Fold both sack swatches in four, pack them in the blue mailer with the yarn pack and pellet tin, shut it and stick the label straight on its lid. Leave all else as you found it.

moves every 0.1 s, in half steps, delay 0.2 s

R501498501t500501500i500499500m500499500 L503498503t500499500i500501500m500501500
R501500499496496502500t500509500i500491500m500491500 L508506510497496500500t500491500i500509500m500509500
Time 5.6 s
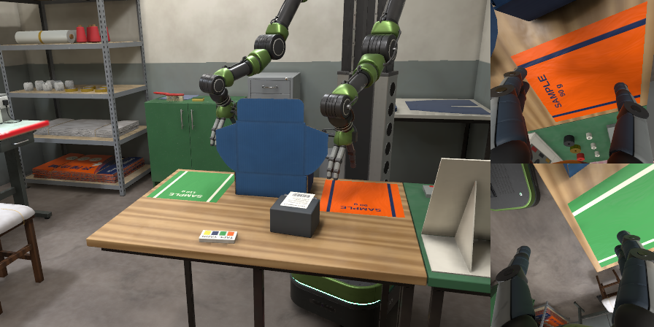C519 R479616654500600500437500422126t500425646i512574647m488574647e525530698 L579626581500600500563500578126t500575645i512426647m488426647e617532628

R504502493492490503500t500512500i500488500m500488500 L512516522493492502500t500488500i500512500m500512500
R505506486482480505500t500511500i500489500m500489500 L515526540485482502500t500489500i500511500m500511500
R509508478475472507500t500510499i500490499m500490499 L511528559473474500500t500489500i500511500m500511500
R514508472467464510500t500511500i500489500m500489500 L498514577462464498500t500489500i500511500m500511500
R520502469460458512500t500511500i500489500m500489500 L479494592453458492500t500489500i500511500m500511500
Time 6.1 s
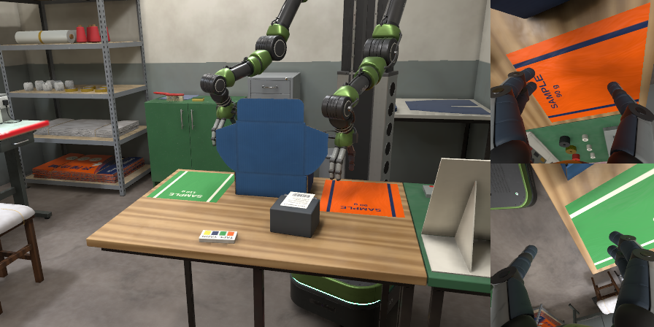C519 R479617652499600495442495419107t500437646i512561647m488561647e526531699 L580629584500600496558503581108t500563646i512438647m488438647e620535631

R528496466454454512500t500512500i500488500m500488500 L462470601447454493500t500489500i500511500m500511500
R535486467451452512500t500511500i500489500m500489500 L450452606446452494500t500489500i500511500m500511500
R545476468450452511500t500511500i500489500m500489500 L440438608445450498500t500489500i500511500m500511500
R554468471450452511500t500504500i500497500m500497500 L434430608445450504500t500497500i500503500m500503500
R560462473450452511500t500514498i500489499m500489499 L431426605447450511500t500487498i500510499m500510499
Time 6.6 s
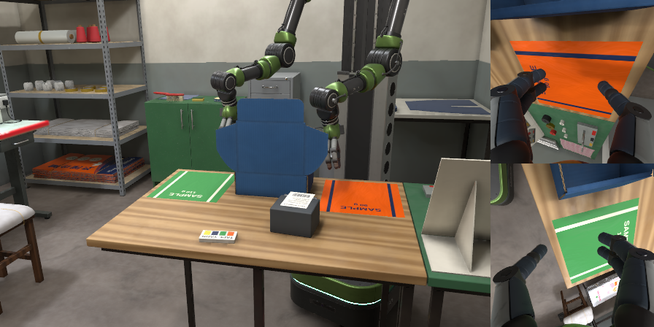C519 R484616645498593464471465411071t500455646i512544647m488544647e539541711 L574625603511592462532532589072t500545646i512456647m488456647e631546656

R563458476451450512500t500503500i500497500m500497500 L428426603449454521500t500498500i500501500m500501500
R557462479454454512500t500513498i500490499m500490499 L429432593452458526500t500488498i500510499m500510499
R552466482461458510500t500496500i500502500m500502500 L432440581459464530500t500502500i500499500m500499500
R542474487468464509500t500496500 L442452564467472530500t500502500
R532482489476472508500 L451464548477480525500i500497500m500497500
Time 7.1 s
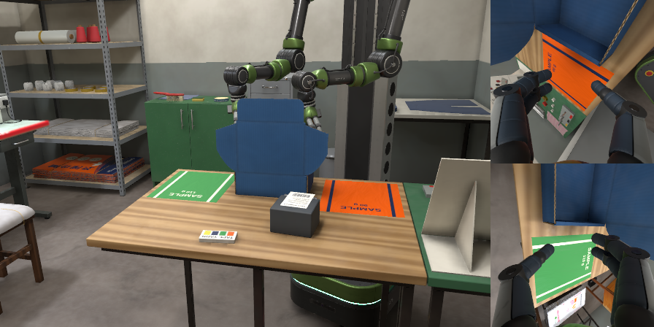C519 R495609639507578438501437422051t500466645i512535646m488535646e550546723 L560611621517576438501563577054t500535645i512464646m488464646e633547665

R524488492483480506500 L466476531485488519500
hold
hold
hold
hold
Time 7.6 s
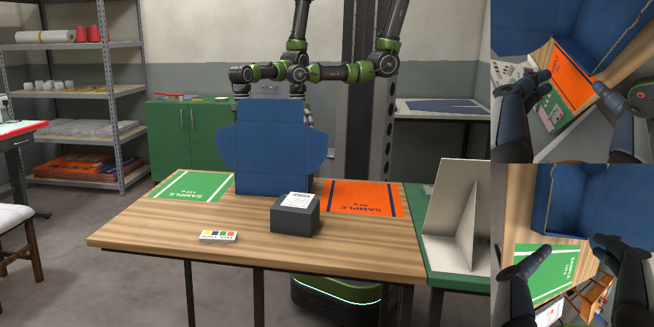C519 R499606637513571431514429430061t500460645i512539646m488539646e553547726 L553606627514571431486570570061t500540645i512461646m488461646e633547667

hold
hold
hold
L503498500
L504498501
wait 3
B500499500
B503493499
B507483498
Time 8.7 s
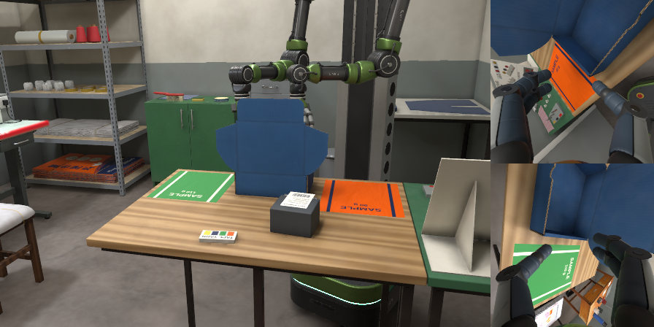C519 R499606637513571431514429431062t500460645i512539646m488539646e554547727 L553606627514571431486570570061t500540645i512461646m488461646e633547667

B511470496
R493502505 L492500503499500499500 B515459495
B519450493
B522443492
B523439492
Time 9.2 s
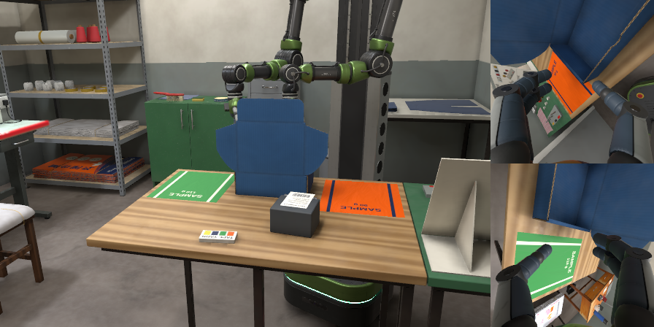C519 R486606642512571431513429430062t500460645i512539646m488539646e537547733 L540606631512571431487570570061t500540645i512461646m488461646e616547672

B524437492
B523439492
B522442492
B519448493
R506496500500500500500 B517455494
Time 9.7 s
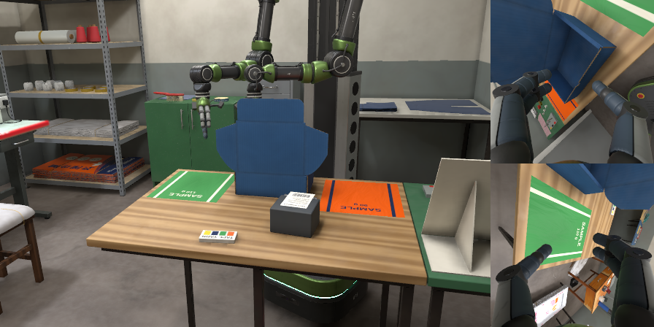C519 R451606658511571430511429430062t500460645i512539646m488539646e507547746 L504606645511571430489571570061t500540645i512461646m488461646e583547683

B513465495
B509477497
B504489498
hold
hold
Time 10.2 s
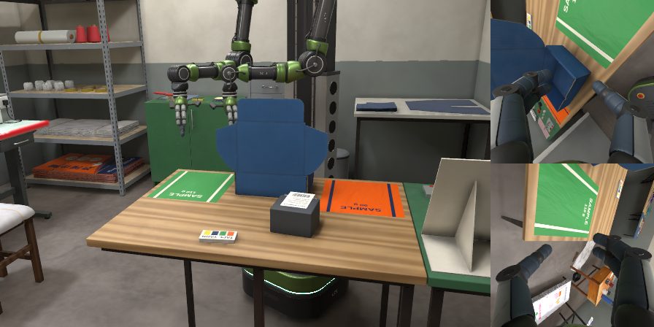C519 R431606667510570430509429430062t500460645i512539646m488539646e492547753 L484606653510571430491571570061t500540645i512461646m488461646e568547688

hold
R499500501
hold
hold
hold
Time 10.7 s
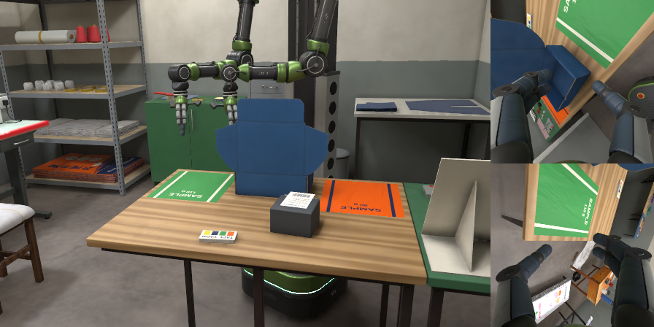C519 R432606667509571430510429430062t500460645i512539646m488539646e491547753 L485606653509571430490571570061t500540645i512461646m488461646e567547688

hold
hold
hold
hold
hold
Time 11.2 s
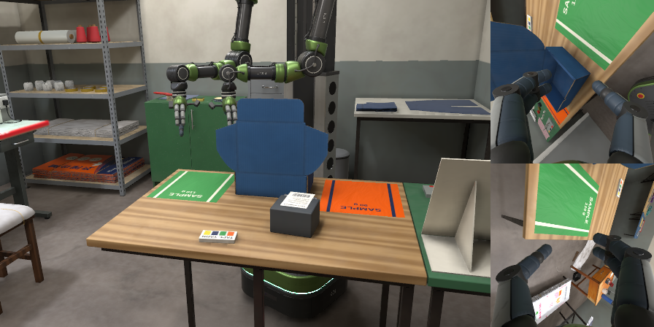C519 R431606667510571430510429430062t500460645i512539646m488539646e491547753 L484606653510571430490571570061t500540645i512461646m488461646e567547689

hold
R501502501 L501502501
R503510500e499512499 L503510500e499512499
R504526501e499528499 L504526501e499528499
R504544501e499544499 L504544501e499544499
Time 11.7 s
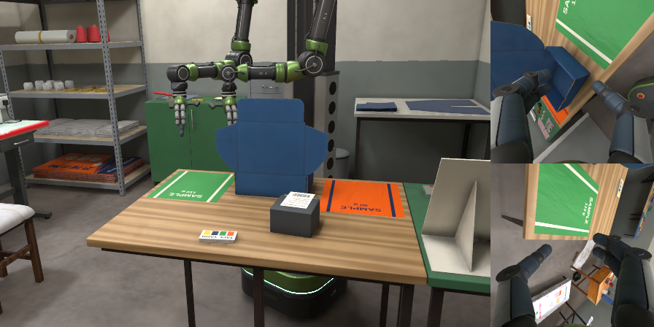C519 R431606667510571430510429430062t500460645i512539646m488539646e491547753 L484606653510571430490571570061t500540645i512461646m488461646e567547689

R501560501e499554499 L503560500e497554500
R501568501e497558497 L501568501e497558500
R500564500e497558497 L500566500e497560500
R501562501e499558499 L501564501e497558500
R503556500e499558499 L501558501e499558499
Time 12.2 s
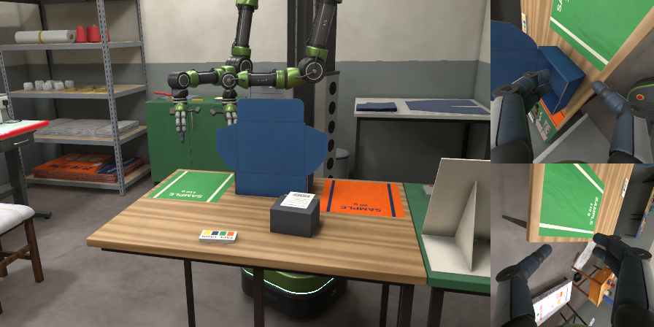C519 R432616667510571430510429430062t500460645i512539646m488539646e491557753 L485616653510571430490571570061t500540645i512461646m488461646e567557689

R503556500e499558499 L504556501e500558500
R503554500e499558499 L503554500e500558500
R501556501e499558499 L503556500e500558500
R501550501e499558499 L501550501e499558499
R501538501e500552500 L501538501e500552500
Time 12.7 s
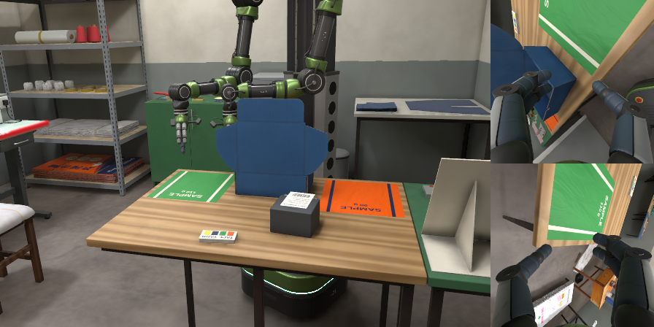C519 R432628667509571430510429430062t500460645i512539646m488539646e491568753 L485628653510571430490571570061t500540645i512461646m488461646e567568689

hold
hold
hold
hold
R501516499507500501500 L500516497507500501500
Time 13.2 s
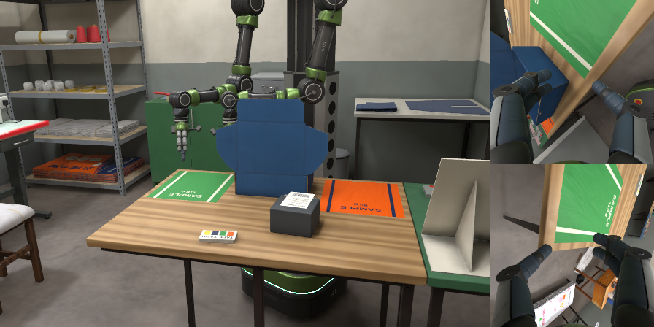C519 R431633667509571430510429430062t500460645i512539646m488539646e491575753 L485633653510571430490571570061t500540645i512461646m488461646e567575689

R500534494514500502500 L498534493514500502500
R498558490521500503500 L498558490521500503500
R497574489527500503500 L499576489526500504500
R498582490524500503500 L500584492523500505500
R500580494519500503500 L501582493519500503500
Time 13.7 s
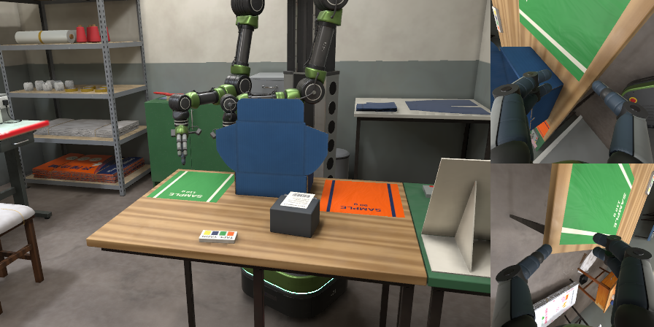C519 R431641666509577436510436424062t500460645i512539646m488539646e488574749 L484641652509577436490564576061t500540645i512461646m488461646e566574687

R501568499511500502500 L500568497
R501552501 L501552499
R501532501 L501532501
hold
hold
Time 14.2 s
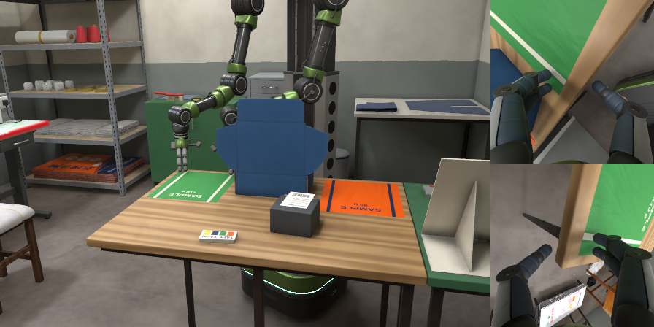C519 R431654665508582443511443419062t500460645i512539646m488539646e484572744 L484654652508582443489558581061t500540645i512461646m488461646e563574686

hold
hold
R506502505t500503500i500495500m500495500 L506502505t500497500i500505500m500505500
R508500512i500498500m500498500 L508500512i500502500m500502500
R511498518t500506500i500495500m500495500 L511498518t500494499i500505500m500505500
R513496525t500505500i500494500m500494500 L512496522t500495499i500506500m500506500
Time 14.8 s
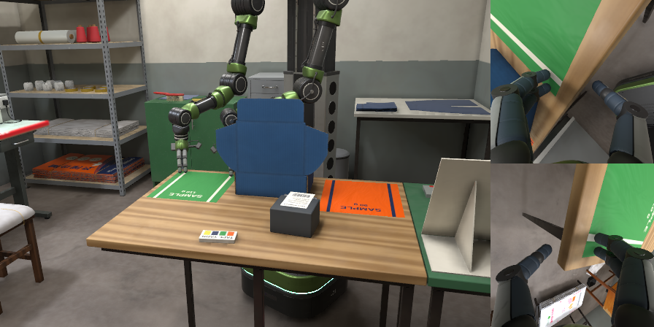C519 R431654665508582443511442419063t500460645i512541646m488541646e484572744 L484654652508581443489558581063t500539645i512459646m488460646e563574686

R514496526t500505500 L513496525t500495500
R511496526t500505500i500493500m500493500 L513496525t500496500i500506500m500506500
R511494524t500505499i500492500m500492500 L511496524t500497500i500506500m500506500
R511494524t500505500 L511494524t500497500i500506500m500506500
R511494524t500504500i500488500m500488500 L511494524t500497500i500506500m500506500
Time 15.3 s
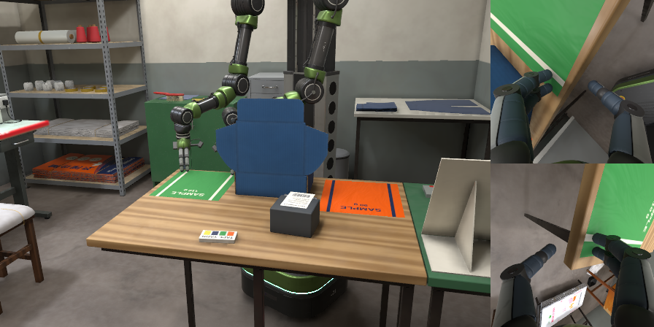C519 R432653669508582443511442419053t500467645i512537646m488537646e487573747 L485654655508582443489558581052t500532645i512463646m488463646e565574687

R511494524499500499500t500504501i500488500m500488500 L511494524499500499500t500496499i500506499m500506499
R509494519486500498500t500504501i500489500m500489500 L509492517486500498500t500498501i500503500m500503500
R509494514470500494500t500504501 L508492510470500497500t500493501i500510500m500510500
R506494508457500494500t500505500 L504492504456500495500t500495501i500511500m500511500
R504494504449500494500t500506500i500494500m500494500 L503492503449500494500t500493500i500512500m500512500
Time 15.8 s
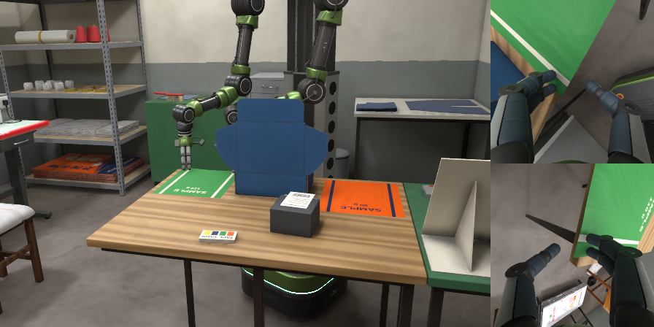C519 R434652673508580440511440421035t500474646i512526647m488526647e491575752 L487652660508580440489560579041t500528645i512469646m488469646e567575689

R501494501446502494500t500506500i500494500m500494500 L501494501447500493500t500495500i500505500m500505500
R503496500446502494500t500506500i500495500m500495500 L503496500447500493500t500495500i500504500m500504500
R504500501446502494500t500505500i500494500m500494500 L503500500446500494500t500496500i500504500m500504500
R504504501449500494500t500503499i500497499m500497499 L503502500449500494500t500495500
R503502500463500496500t500507497i500494498m500494498 L503502503463502496500i500504500m500504500
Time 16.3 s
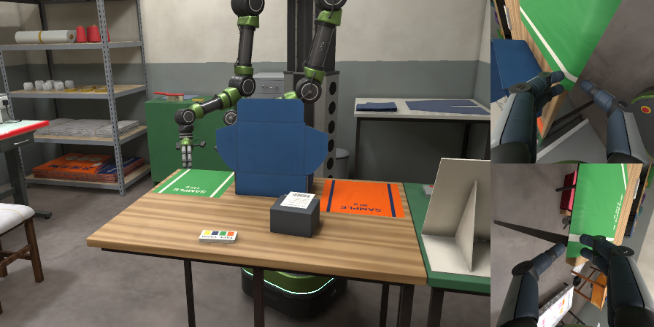C519 R435651673511556418507417445018t500482646i512518647m488518647e495576758 L488651659511555418493583555021t500519645i512481646m488481646e562574692

Rt500503499i500498499m500498499 Lt500497499i500502499m500502499
Rt500505498i500496499m500496499 Lt500494498i500505499m500505499
R503498500497500500500t500507498i500495499m500495499 L503500500497500500500t500496500i500504500m500504500
Rt500509496i500493497m500492497 Li500503501m500503501
Rt500508497i500493498 Lt500498501i500503501m500503501
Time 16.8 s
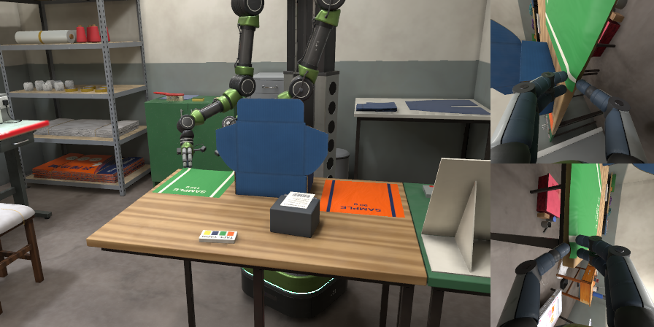C519 R435651673513538408505408462008t500488644i512513646m488513646e494576759 L488651659512538408495593538012t500514645i512485646m488485646e557572694

R501500501t500506498m500495498 Lt500497501i500504501m500504501
Ri500496499 Lt500496500i500505500m500505500
Rm500496499 Lt500496500i500506500m500506500
R501494499t500504499i500496499 L503496500t500495500i500506500m500506500
R500476494497500500500 L504478493497500500500t500495500i500506500m500506500
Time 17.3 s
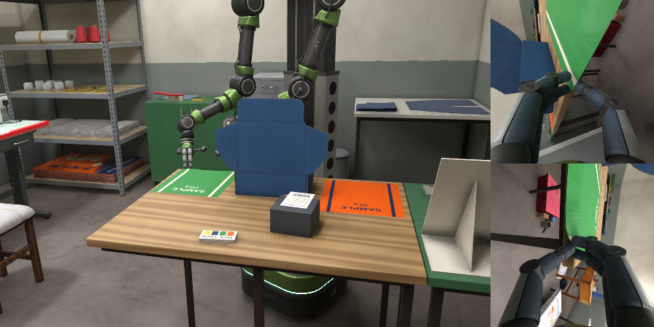C519 R435651673513538408505407463000t500496641i512507644m488508644e494576759 L488651659512537408495593537001t500509645i512490647m488491647e557572694

R497452486493500499500m500495499 L503454484493500499500t500494500i500507499m500507499
R493422475487500499500t500505498i500495498 L500422473489500498500t500496498i500505498m500504498
R493398466486500498500 L497398465486500498500t500491495i500509496m500509496
R491376459483500498500i500495498m500495498 L492376458483500498500t500486492i500512494m500513494
R489364455481500497500 L492366452480500498500t500484492i500513494m500514494
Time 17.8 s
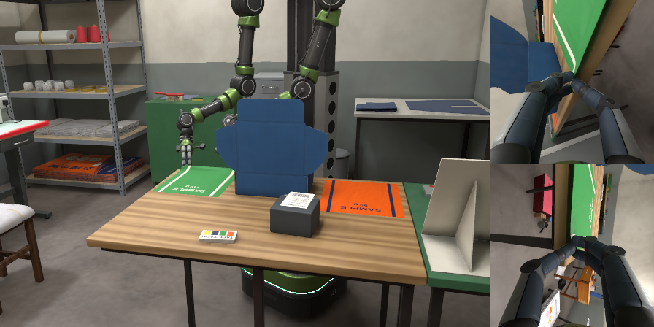C519 R434646671513535407505406465000t500496642i512507644m488507644e495576759 L488646657512535407495594535000t500507647i512495648m488494648e559573693

R491358454480504498500 L490360448480502498500
R492358458482508499500 L490358442480506498500
R499360469484518499500 L490362434483516498500
R503366481487530499500 L487366426484528499500
R512370490487538499500 L485370419487538499500
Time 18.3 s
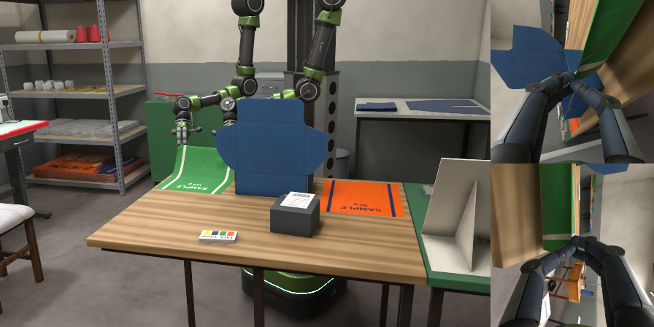C519 R432618662511523403503403477000t500496642i512506644m488506644e497576761 L485618647510523403497597523000t500505645i512496647m488497647e566574691

R518374495489546501500 L483372414489546501500
R523380499489548501500 L480378415489550501500
R528388501490552502500 L479388416490552502500
R534406507490552502500 L478406423490552502500
R541422508492552503500 L478422429492552503500
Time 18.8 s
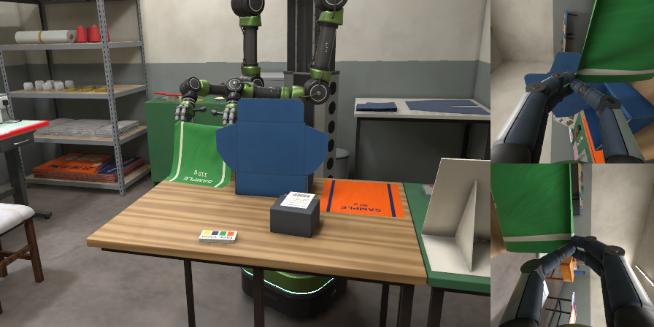C519 R433596660488518402498402483000t500496642i512506644m488506644e505576766 L481596633488517402502598517000t500505645i512497647m488496647e573576690

R547436510493554502500 L477436436493554502500
R554446512493554502500t500506498i500496499 L479446443493554502500
R559456513494554503500 L479456449494554503500
R563466511494554503500 L481466453494554503500
R567476510494554503500t500506497i500495498m500494498 L482476457494554503500
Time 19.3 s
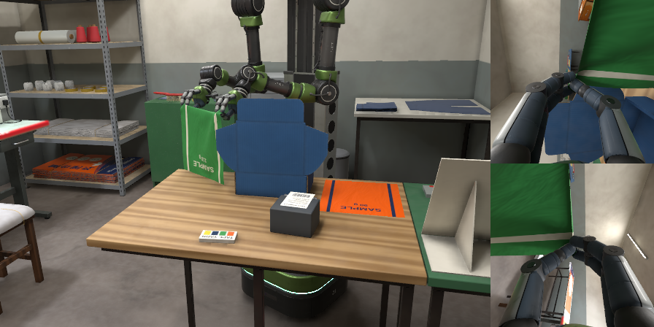C519 R441580661451513414494401488000t500496642i512505644m488506644e512575779 L475580618451513414506599511000t500505645i512497647m488496647e581576689

R573484509496554502500 L481486461496554502500
R575490506497554503500 L481492467497554503500
R578494506497554503500 L480496471497554503500
R579498502497554503500 L482498475497554503500
R581498500496556504500 L482500478497554503500
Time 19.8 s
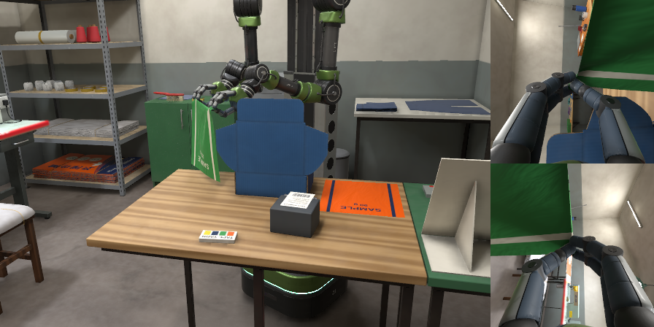C519 R452576663427511433492401492000t500497643i512505644m488506645e506575781 L471576611426510433507599507000t500505645i512497647m488496647e582576689

R582500496497556503500 L481500483497554503500
R580500492497554503500 L480500487497552503500
R575500489499550501500 L481500491499548501500
R566500487499544501500 L484500494499544501500
R553498489499536501500 L487498496499536501500
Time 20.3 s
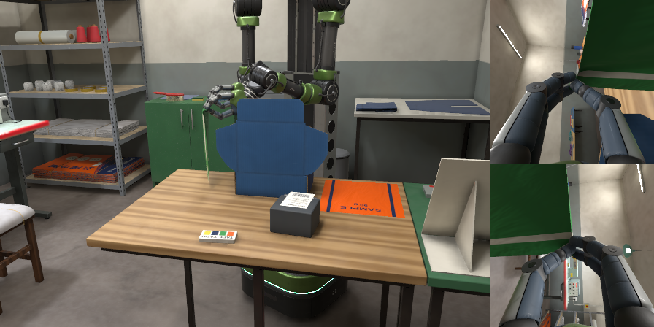C519 R466577663407508463492400496000t500497643i512505644m488506645e503576765 L466577607407508463507600503000t500504645i512497647m488497647e578576684

R541498491499526501500 L490498499499528501500
R525498496500516500500 L493498502
hold
R504500504500504500500
hold
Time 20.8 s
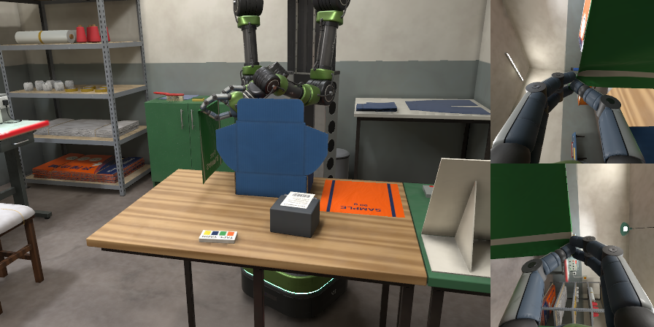C519 R476577661401507485493400499000t500497643i512505644m488506645e507575750 L463577607401507485507600501000t500504645i512497647m488497647e573575678

hold
hold
hold
hold
L499498504
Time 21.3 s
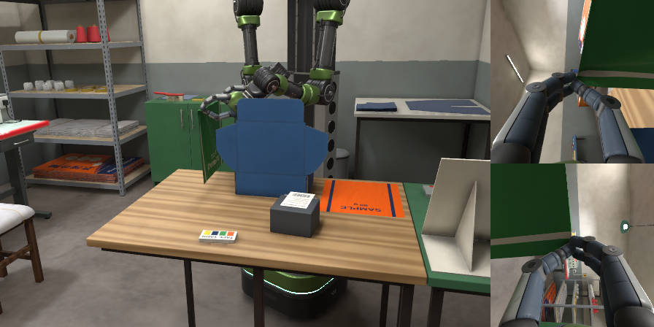C519 R477577661401507487493400499000t500497643i512505644m488506645e508575749 L463577607401507487507600501000t500504645i512497647m488497647e573575677

R499498504
hold
hold
hold
hold
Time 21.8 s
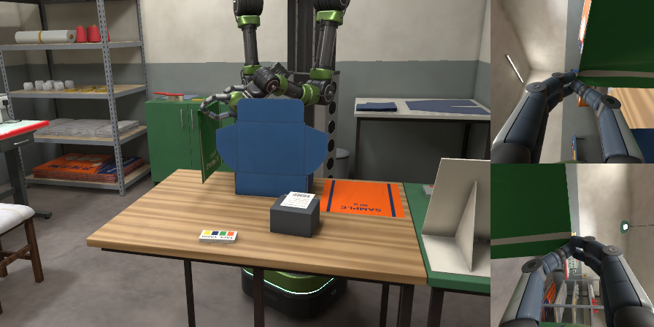C519 R476577661401507487493400499000t500497643i512505644m488506645e507575749 L463577607401507486507600501000t500504645i512497647m488497647e573575677

hold
hold
hold
R489514506 L487512505
R475530510 L473528508
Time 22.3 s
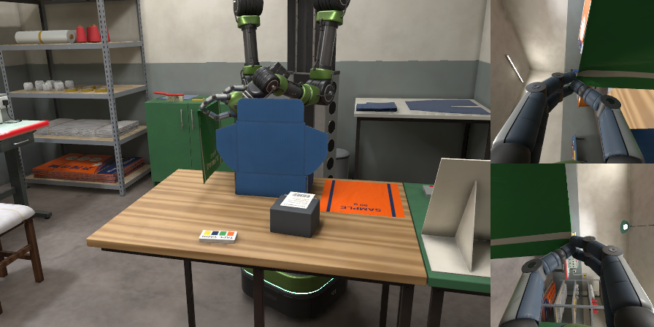C519 R476577661401507487493400499000t500497643i512505644m488506645e507575749 L463577607401507486507600501000t500504645i512497647m488497647e573575677

R453550516 L451548515
R432562522 L430560520
R411566527500500497500 L411566527
R397564530 L395564529500500497500
R387560532 L387560532
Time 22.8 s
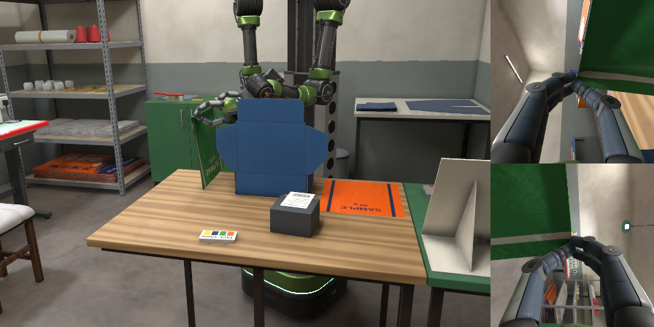C519 R469584663401507487493400499000t500497643i512505644m488506645e506576753 L455584609401507487507600501000t500504645i512497647m488497647e571574677

R383560534501500496500 L383558534501500496500
R381558535 L383558534501500496500
R386562534500500494500 L385560531500500494500
R401578529501498493500 L402576527501500493500
R423596522501498490500 L425594521501500490500
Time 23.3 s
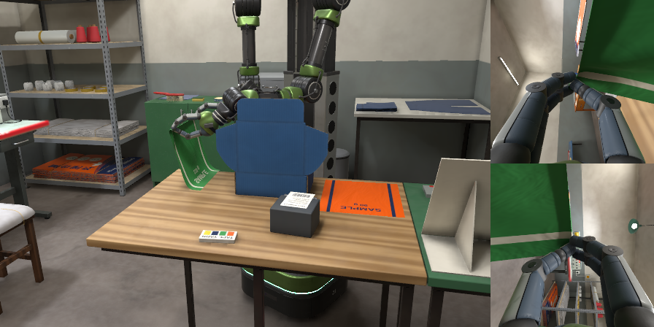C519 R445597669401510487491400498000t500497643i512505644m488506645e503576762 L431597615401509487509600502000t500504645i512497647m488497647e556570671

R457612512501498484500 L458612510502500483500
R487620502503500479500 L489618501502500477500
R524610489504500469500t500506497 L524608489504500469500
R551592479505500459500 L551590479505500459500
R570574474506500452500 L570572474506500452500
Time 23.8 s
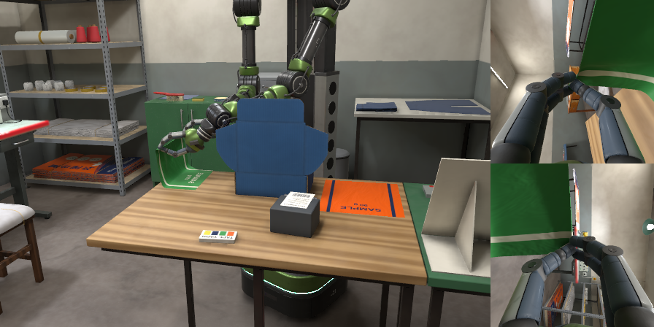C519 R436616671402518487482402497000t500497642i512505644m488506645e503576763 L422616617402518487517598502000t500504645i512497647m488497647e545565667

R577560475506500449500 L577560472506500449500
R574550475506500449500 L574550475506500449500
R567544480505500453500 L567544477506498454500
R556536483504500460500 L554536482505498462500
R543528488504500469500 L542528487504500469500
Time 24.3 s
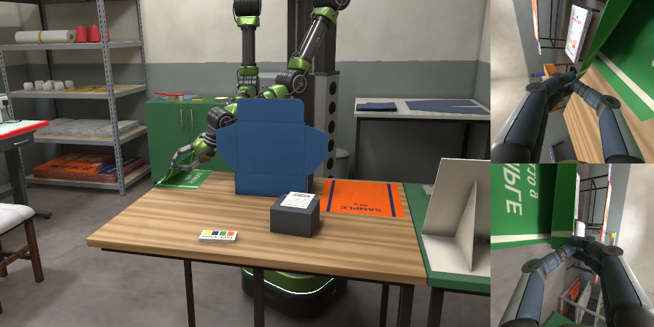C519 R450631666414550489451413493000t500497642i512505644m488506645e502576756 L436631612414549489549587506000t500504645i512497647m488496647e544563663

R528516493 L527516492503500479500
R514508497502500489500 L514506497
hold
hold
hold
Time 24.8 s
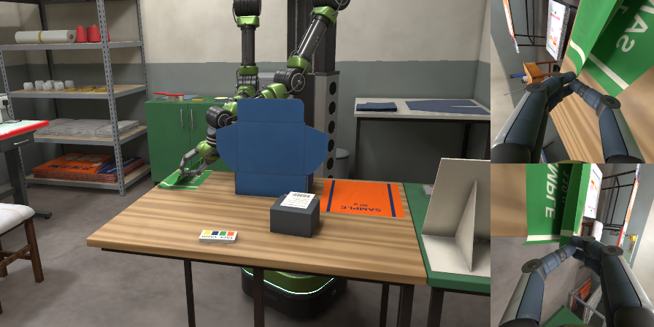C519 R455635664422561490439421492000t500497642i512505644m488506645e501576754 L441635610422561490561579508000t500504645i512497647m488496647e542561661

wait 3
R509510508500498497500 L513508504500498497500
R516522512500496492500 L524520509500496492500
R526536516502494486500 L536536511502494486500
R530544514502494483500 L542544511502494483500
R530546508503494484500 L538546505502496483500
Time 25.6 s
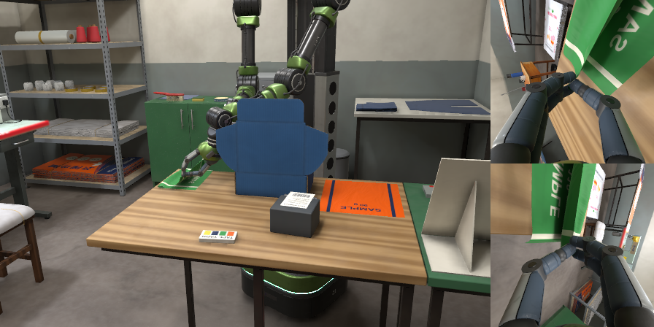C519 R456637665424564489437423491000t500497642i512505644m488506645e501576754 L443637611423563489563577509000t500504645i512497647m488496647e543562662

R524542503502496486500 L531542501502498486500t500487494m500512494
R517526499t500501499i500499499m500497499 Lt500493496i500506497m500506496
R510510501t500493502i500505501m500504501 L511510499t500504499i500496499m500496498
R506498500t500488503i500510502m500508502 L507498501t500511500i500489499m500490499
R504492501t500487503i500510502m500509502 L504490501t500513501i500488500m500489500
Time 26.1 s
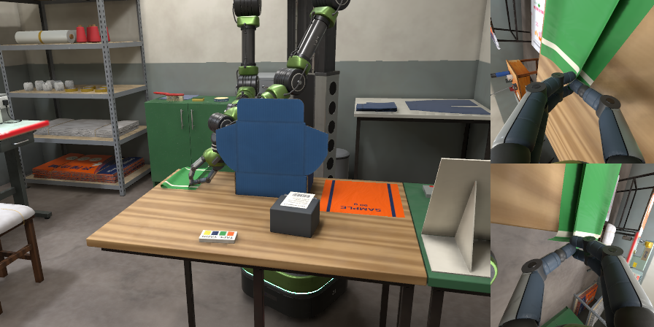C519 R461645666430570488431429488000t500496642i512505644m488506645e501576754 L449645611430570488569571512000t500504645i512496647m488496647e543561661

Rt500491502i500507502 Li500489500m500490500
R504494501t500496501i500503501 L504494501t500504501i500495501m500495501
R510496498t500499500m500501500 L511496499i500499500m500498500
R518494498 L518496498
R525494496 L525494496i500501500
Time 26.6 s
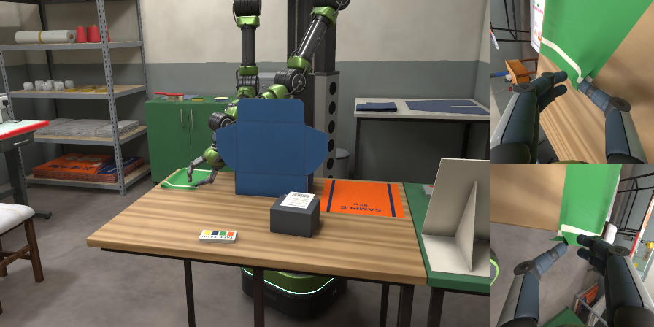C519 R462644666430571488430429488014t500483646i512515647m488515647e501576754 L450644611430571488570571512015t500516646i512484647m488484647e543562662

R531490496t500496500i500504500m500504500 L529490494t500504500i500496500m500496500
R527476497t500488500i500512500m500513500 L525480496t500513500i500488500m500488500
R516458501500498500500t500484500i500517500m500517500 L518466501t500516500i500484500m500484500
R490446517501486496500i500514500 L513454515499496501500
R462444539500470492500 L513450533494490503500i500492500
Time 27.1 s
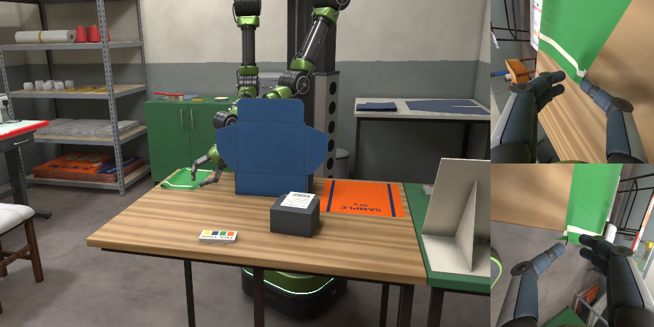C519 R467641665430571488430429488032t500474646i512524647m488524647e502576755 L454642610430570488569571512033t500526646i512476647m488476647e548565663

R439456561498450487500 L514458564493482507500
R428470573494436486500 L516472593492476509500
R429484576491426489500 L520484612492472512500
R435492571487422494500 L521490622494472513500
R445498564484422497500 L524492625496472513500
